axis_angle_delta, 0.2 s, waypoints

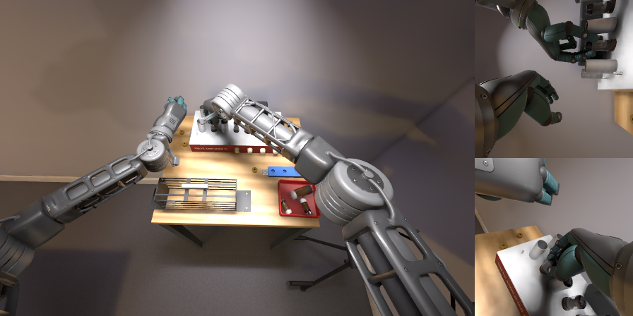R 712 99 100, 5 4 -100, 87 48 6, 10, tips 16 34 123, 25 61 125, 5 57 124, -11 43 55. L 716 238 168, 83 42 -37, -56 68 -48, 27, tips 14 -26 124, 23 -68 125, 7 -68 125, -10 -40 66. Head 1 59. Camera 228 1 649, 51 1 -86, 2 -100 0

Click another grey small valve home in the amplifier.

right position: 0.0 0.1 0.3; rotation: 0.81 -0.38 0.44 0.2; gripper: 0.0; thumb: 0.1 1.8 -0.6; index: -0.3 -1.1 -0.3; middle: 0.1 -0.6 -0.3; ring: 0.0 0.0 0.0
left position: 0.0 0.1 0.0; gripper: 2.7; thumb: 0.0 0.0 0.0; index: 0.0 0.0 0.0; middle: 0.0 0.1 0.0; ring: 0.0 0.0 0.0
head: -0.1 -0.1
